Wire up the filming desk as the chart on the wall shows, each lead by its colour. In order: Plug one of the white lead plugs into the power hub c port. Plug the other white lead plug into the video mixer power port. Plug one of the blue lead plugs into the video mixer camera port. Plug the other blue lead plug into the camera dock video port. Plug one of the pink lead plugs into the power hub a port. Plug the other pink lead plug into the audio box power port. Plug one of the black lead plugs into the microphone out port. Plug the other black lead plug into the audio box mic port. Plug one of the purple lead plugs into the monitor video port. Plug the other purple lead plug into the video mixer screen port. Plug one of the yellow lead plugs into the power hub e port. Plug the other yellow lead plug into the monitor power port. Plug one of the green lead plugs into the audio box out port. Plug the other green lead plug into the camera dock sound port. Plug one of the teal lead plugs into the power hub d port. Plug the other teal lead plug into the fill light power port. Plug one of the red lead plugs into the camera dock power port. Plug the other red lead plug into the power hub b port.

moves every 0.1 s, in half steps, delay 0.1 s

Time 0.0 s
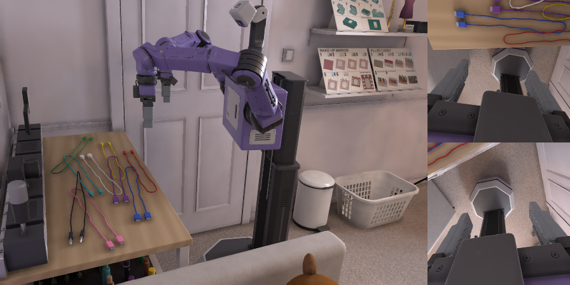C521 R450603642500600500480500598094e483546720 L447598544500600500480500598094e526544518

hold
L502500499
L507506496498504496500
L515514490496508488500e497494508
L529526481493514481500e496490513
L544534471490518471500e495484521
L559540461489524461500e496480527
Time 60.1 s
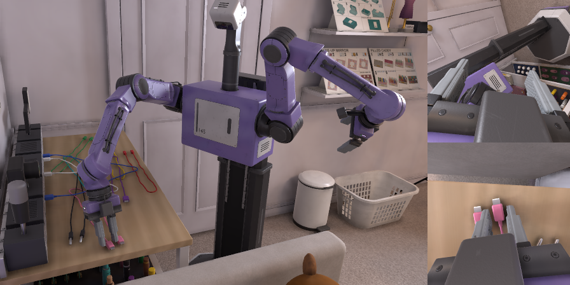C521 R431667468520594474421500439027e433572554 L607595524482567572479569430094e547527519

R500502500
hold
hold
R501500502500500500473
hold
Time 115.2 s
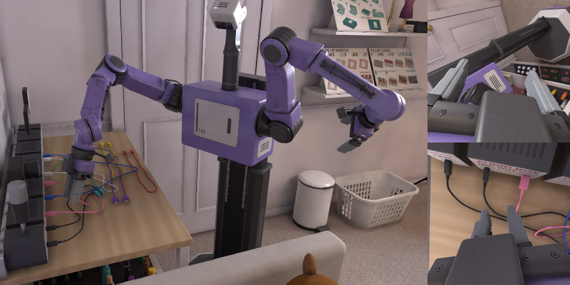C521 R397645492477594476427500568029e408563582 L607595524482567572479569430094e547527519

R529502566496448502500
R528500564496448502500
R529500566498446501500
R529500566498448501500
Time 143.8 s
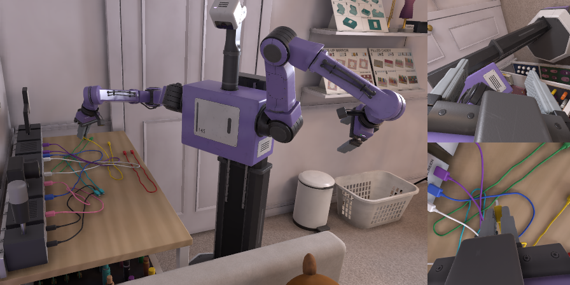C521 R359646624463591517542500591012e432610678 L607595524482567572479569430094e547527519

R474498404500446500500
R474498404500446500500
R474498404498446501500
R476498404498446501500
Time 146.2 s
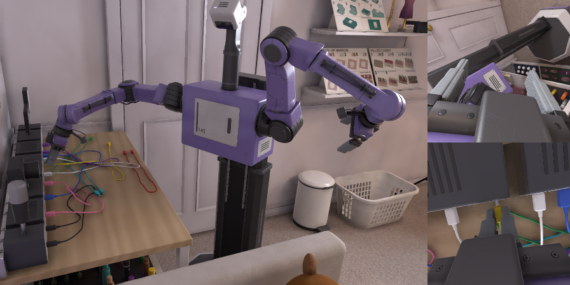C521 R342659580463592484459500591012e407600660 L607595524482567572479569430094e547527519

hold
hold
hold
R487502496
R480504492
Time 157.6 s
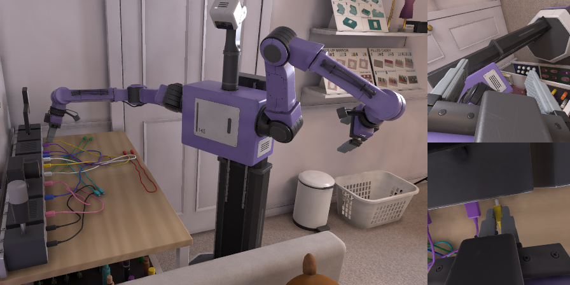C521 R315660643470595486459500591012e414605667 L607595524482567572479569430094e547527519

R482500491
R486500494
hold
hold
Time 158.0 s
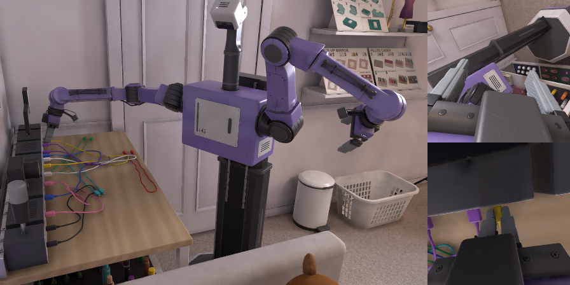C521 R314660642471595486459501591012e412604665 L607595524482567572479568430094e547527519

hold
hold
R486502494
R480504492
R477506489
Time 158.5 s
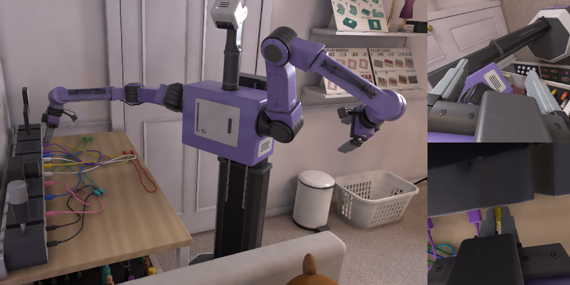C521 R313660642472595486458501591012e411603665 L607595524482567572479568430094e547527519

R474506488
R474506488
R478506491
R491504496
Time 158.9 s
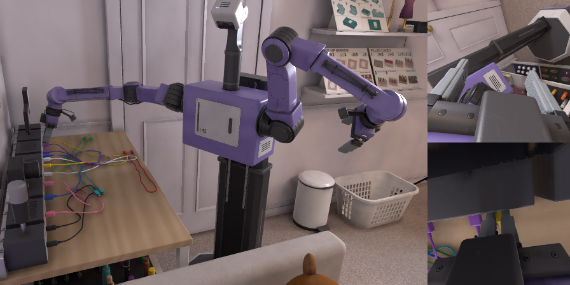C521 R312660642472595487459501591012e409602663 L608595524482567572479568430094e547527519

R500502500
R503502501
hold
hold
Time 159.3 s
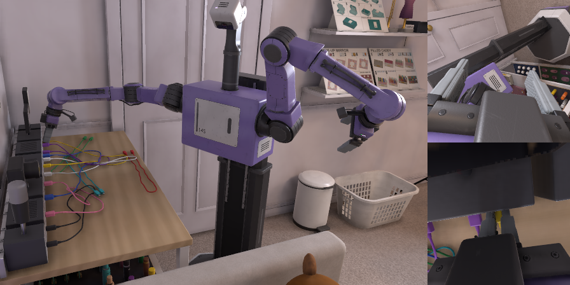C521 R312660642471595486459500591012e411603664 L607595524482567572479569430094e547527519

R501500497
hold
R502500499 L499500498
R502500499500500500513
hold
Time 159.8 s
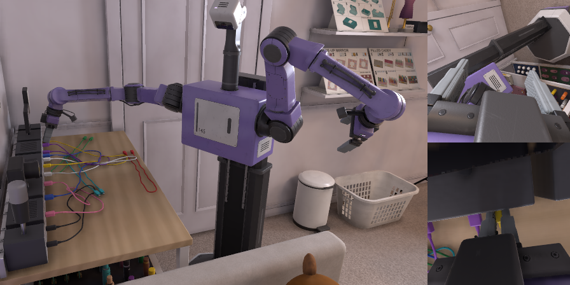C521 R312660642470594486459500591012e411603665 L607595524482567572479569430094e547527519

R500500500
R500500500
R500498500
R505484502
R512468505
R522446512500504500500
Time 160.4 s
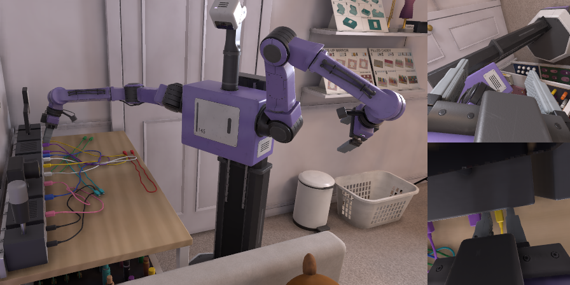C521 R312660642470594486459500591025e411603665 L607595524482567572479569430094e547527519

R530434519500512500500
R531438522500526500500
R529452526500538500500
R526468525499548503500
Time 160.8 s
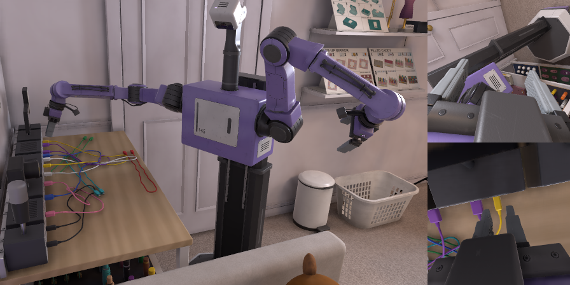C521 R316651644469594488463500593025e415605668 L607595524482567572479569430094e547527519

R523478524499552503500 L500500500
R522484525499554503500e522510516
R522488527501554502500
R522492527501554502500
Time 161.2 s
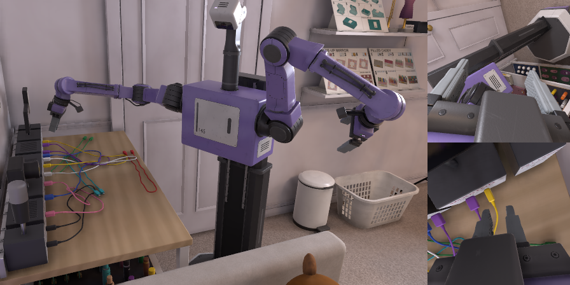C521 R320647647466594495488500599025e419605671 L607595524482567572479569430094e547527519

R524494526501554502500
R525496528499554503500
R525498528501554502500
R526500529501554502500
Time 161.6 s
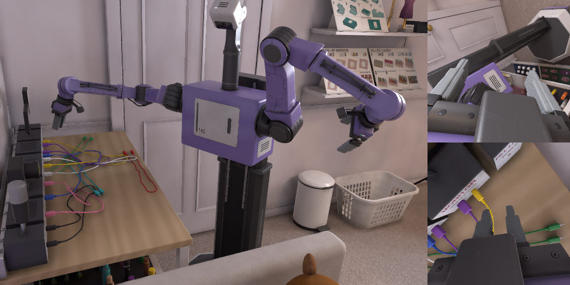C521 R323646651465594505515500599025e422606673 L607595524482567572479569430094e547527519

R525500528501554502500
R525500528501554502500
R527502527501554502500
R528502529501554502500
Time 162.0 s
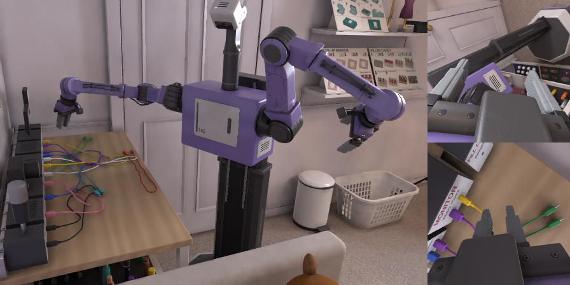C521 R327646656467593515542500591025e424605675 L607595524482567572479569430094e547527519

R528502529501554502500
R528502529501554502500
R527504527503556501500
R527506527503556501500e500496500
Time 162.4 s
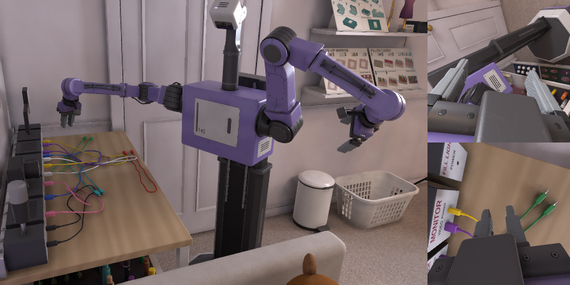C521 R331646660471593524566501575025e425604676 L607595524482567572479569430094e547527519

R529506526503554501500
R529508526503554501500
R529510526503554501500
R529510526503554501500
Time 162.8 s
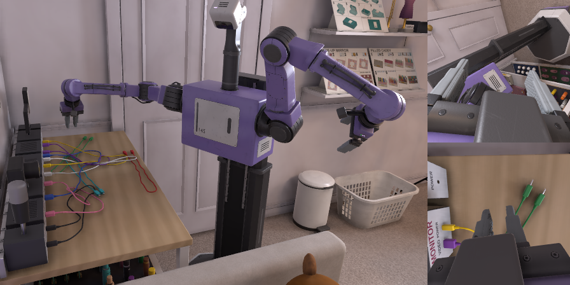C521 R335647664479592532584500554025e425603676 L607595524482567572479569430094e547527519

R528512524503554501500
R528512524503554501500
R528516524503554501500
R531520525503550501500
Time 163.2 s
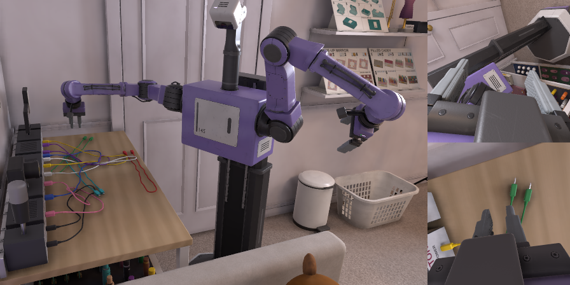C521 R339649668489592538596500529025e424601676 L607595524482567572479569430094e547527519

R531522527502544499500
R524518521500530500500
R515510512500518500500
R507504505
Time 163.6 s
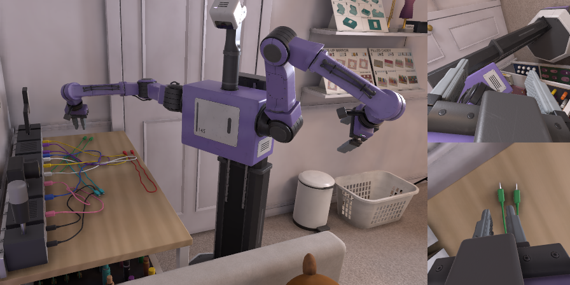C521 R344652671498591541600500505025e424599676 L607595524482567572479569430094e547527519

hold
hold
hold
R498522510
R498544519
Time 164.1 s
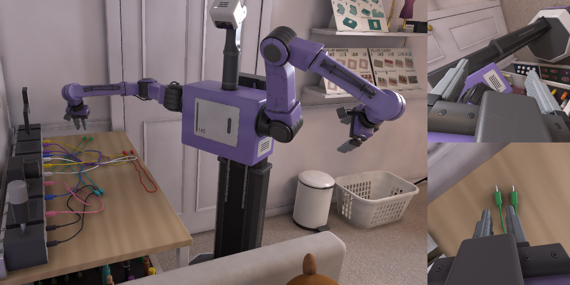C521 R345652672499591541600500501025e425599676 L607595524482567572479569430094e547527519

R498566528
R498572532e499518498
R499566530500500500500
R499554525
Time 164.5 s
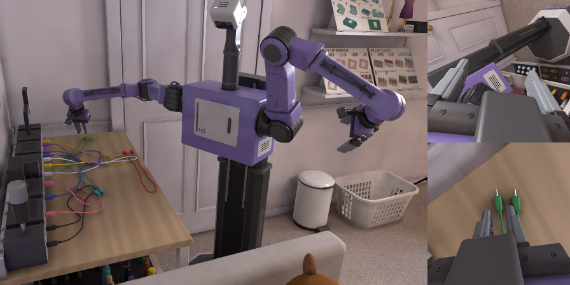C521 R344660675499591541600500501025e425600676 L607595524482567572479569430094e547527519

R501536515
R500518509
R499506503500500500500
hold
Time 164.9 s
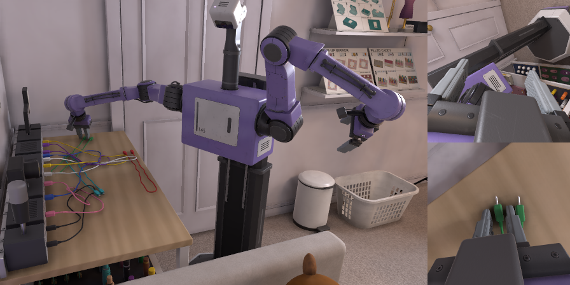C521 R344667678500591541600500501025e425602676 L607595524482567572479569430094e547526519

R500500500
hold
R500500500500500500475
hold
hold
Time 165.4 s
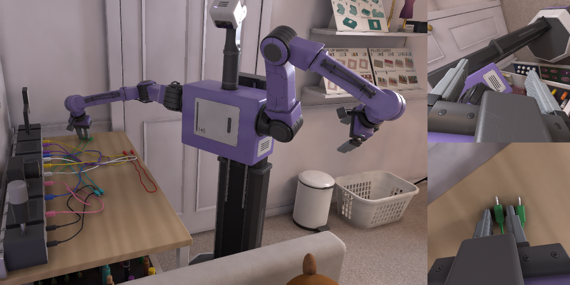C521 R344667678500591541600500501023e425602676 L607595524482567572479569430094e547526519

hold
R502496499
R503480492
R504460482
R509432469500498500500
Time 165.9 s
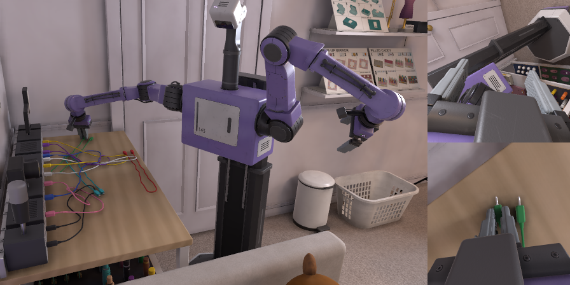C521 R344667678500591541600500501011e425602676 L607595524482567572479569430094e547526519

R511410456500494500500
R518400433500488500500
R522402410500480500500
R528426383502470499500e498486501
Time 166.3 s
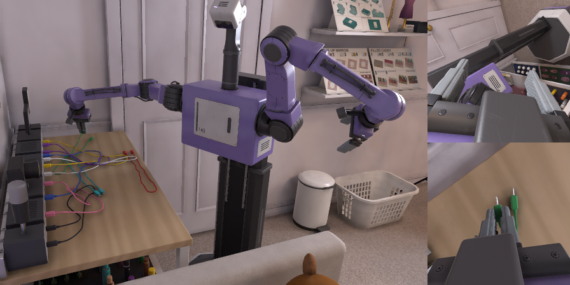C521 R346655673498591540600500504011e426600677 L607595524482567572479569430094e547526519

R533454365502460499500e494496496
R535478352502454499500
R536492345499452498500
R537498342499450498500
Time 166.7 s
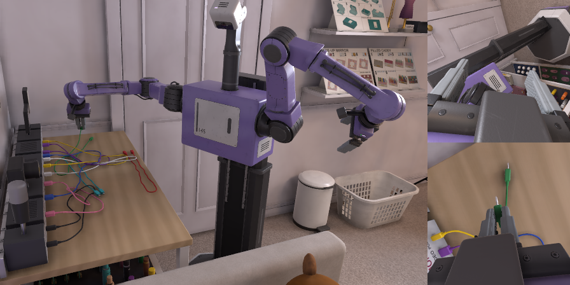C521 R350646655491591540598500521011e426598677 L607595524482567572479569430094e547527519

R539500342499450498500
R539500342499450498500
R540500343499450498500
R540500343497450499500
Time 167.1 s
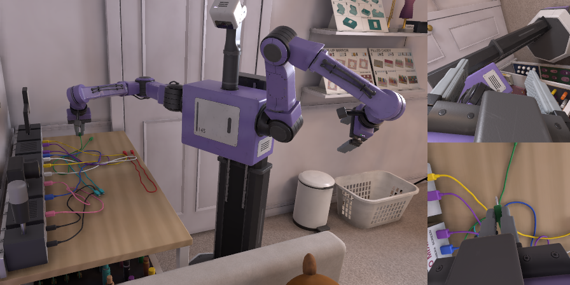C521 R355646631481591537589500545011e421597674 L607595524482567572479569430094e547527519

R540500343497450499500
R540500343498450501500
R539500342500450500500
R540500341500450500500
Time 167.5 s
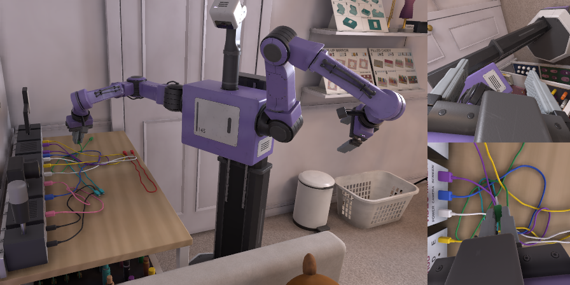C521 R361646608473591531575500566011e413596667 L607595524482567572479569430094e547527519

R540500341499450498500
R541500342499450498500
R541500342497450499500
R541500342497450499500
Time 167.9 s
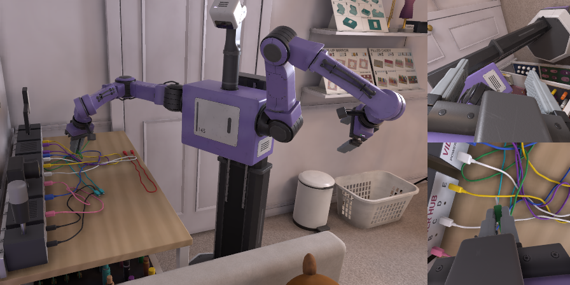C521 R367646585466591523555499583011e402594654 L607595524482567572479569430094e547527519

R540498341498450501500
R540498341498450501500e459494384
R542498340500450500500
R543500342499450498500
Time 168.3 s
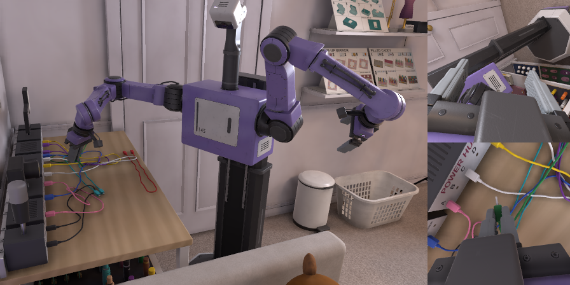C521 R373646561462591514532500595011e395592637 L607595524482567572479569430094e547527519

R542500340497450499500
R543500342497448499500
R543500342498448501500e499506382
R542498340498448501500e507510380
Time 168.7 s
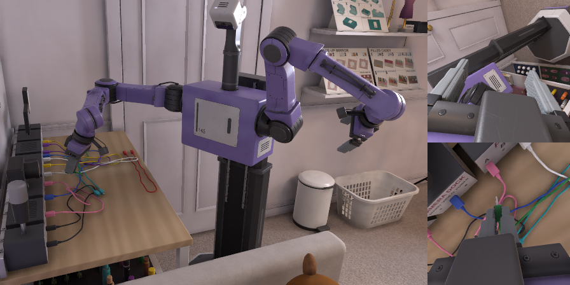C521 R379646537460592504507499600011e391591619 L607595524482567572479569430094e547527519

R544498339498450501500e515512378
R544498339497452499500e523514376
R543500342497454499500e529516380
R538512349497458499500e538520384
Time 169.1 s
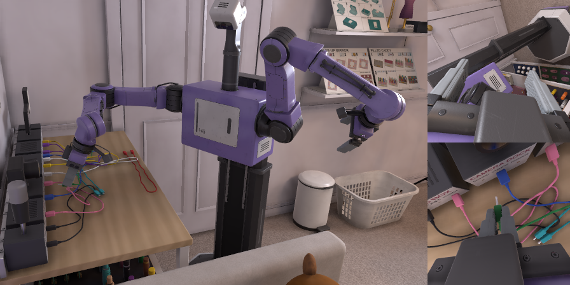C521 R385646514460591493481499598011e393592600 L607595524482567572479569430094e547527519

R529528362498466501500e542524393
R513552393498476501500e539534413
R499568427498484501500e530538440
R488570459e518538473
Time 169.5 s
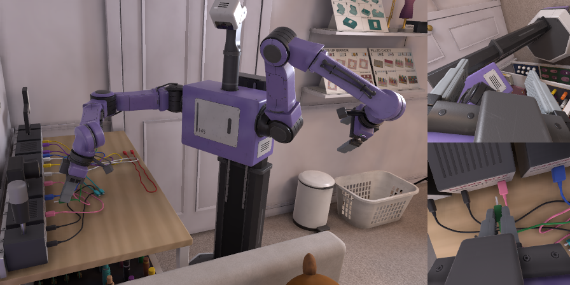C521 R391649492463592486463499593011e399595583 L607595524482567572479569430094e547527519

R486562480
R487542493
R492524497
hold
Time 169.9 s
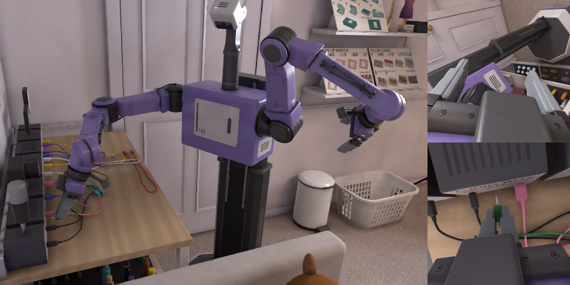C521 R389658487463592484459500591011e401600579 L607595524482567572479569430094e547527519

hold
R498500501
hold
hold
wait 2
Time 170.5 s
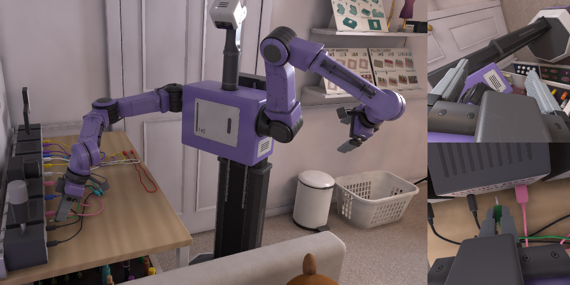C521 R389660487463591484459500591011e401601579 L607595524482567572479569430094e547527519

R498498501
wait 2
R495500498500498500500
R489500496
R484500495
R483500493
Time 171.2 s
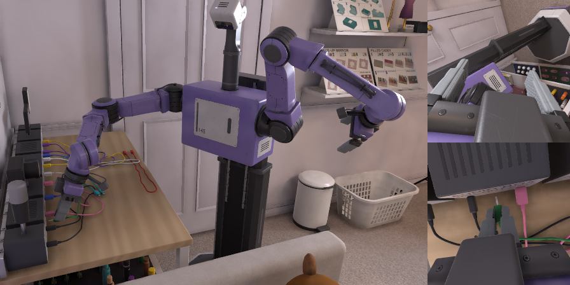C521 R388659487463592483459500591011e401601579 L607595524482567572479569430094e547527519

R480500492
R482500491
R485498492
hold
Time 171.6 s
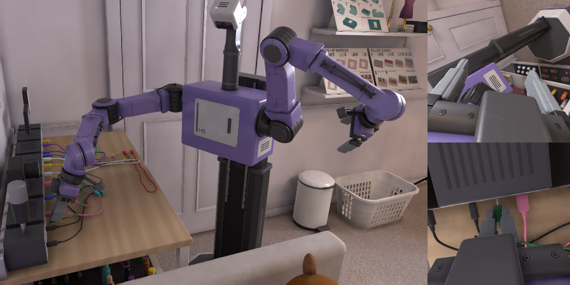C521 R385659485464592483458500591011e402601578 L607595524482567572479569430094e547527519

hold
hold
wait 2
R489500496
R483500493
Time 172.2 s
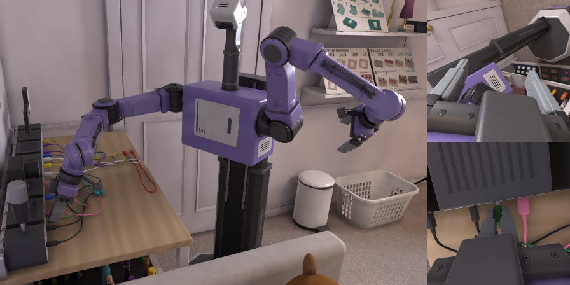C521 R385659485464592484459500591011e402601578 L607595524482567572479569430094e547527519

R475504490
R472506489
R472506489
R480506492
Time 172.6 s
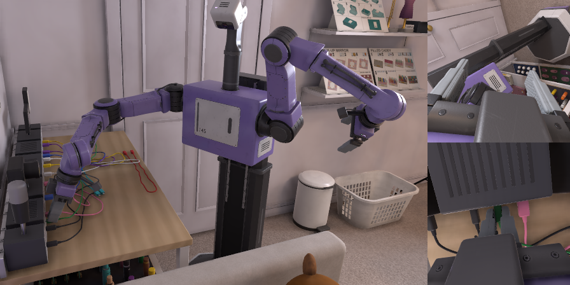C521 R383659485464592484459500591011e403601577 L608595524482568572479568430094e547527519

R489502496
R498500501
R501500502
hold
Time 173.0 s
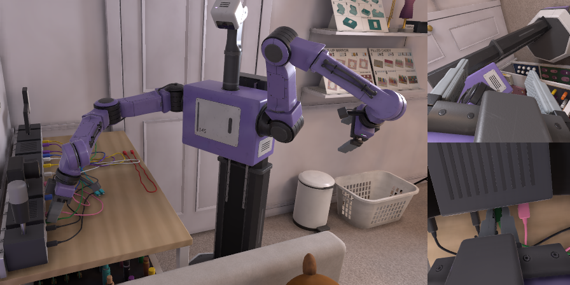C521 R383659484464592484459500591011e403601577 L607595524482567572479568430094e547527519

hold
hold
hold
hold
R498498501500500500513
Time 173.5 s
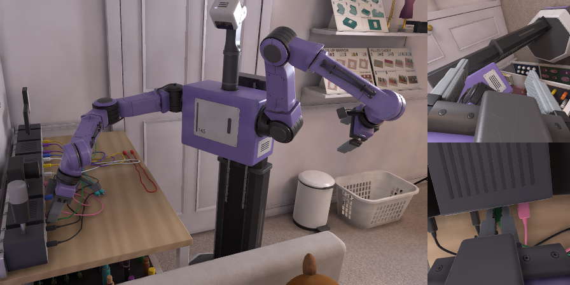C521 R383660484463592483459500591011e402600577 L607595524482567572479569430094e547527519

Re500506500
hold
hold
R504490503
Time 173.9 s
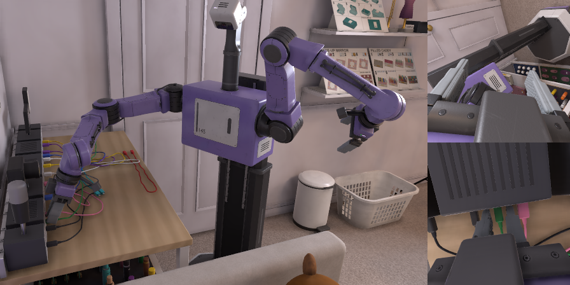C521 R383659485463592483459500591024e402601577 L607595524482567572479569430094e547527519

R511476504
R520452512
R526430525500502500500e484470526
R526422552500506500500e473466545
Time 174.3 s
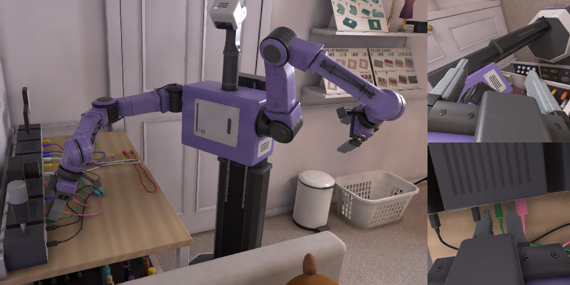C521 R385656485463592483459500591024e402600578 L607595524482567572479569430094e547527519

R515430587500512500500e462468575
R501450621502520499500e456474599
R487472643502528499500
R480488656502536499500
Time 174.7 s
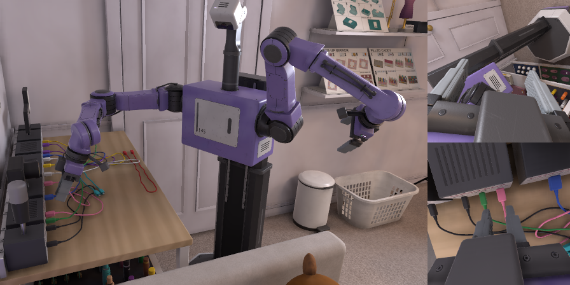C521 R387646497462591485464500593024e397595587 L607595524482567572479569430094e547527519

R477496659502542499500
R476500660502546499500e479492623
R476502660502546499500
R474502661502546499500
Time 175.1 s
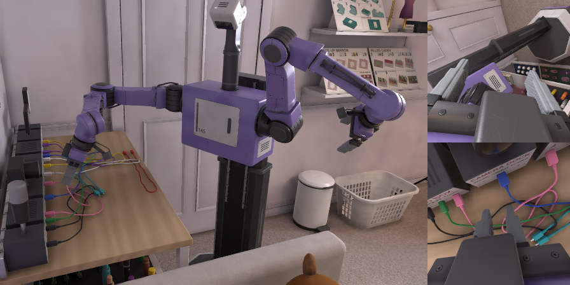C521 R383644521460591493484500599024e392592605 L607595524482567572479569430094e547527519

R474502661502546499500
R475502663502548499500
R477502662502548499500
R477502662502548499500
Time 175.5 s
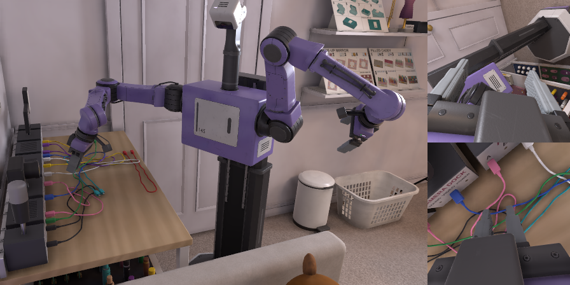C521 R379645544460591502507501600024e392592624 L607595524482567572479569430094e547527519

R477502662502548499500
R477502662502548499500
R477502662502546499500
R476500660500546500500
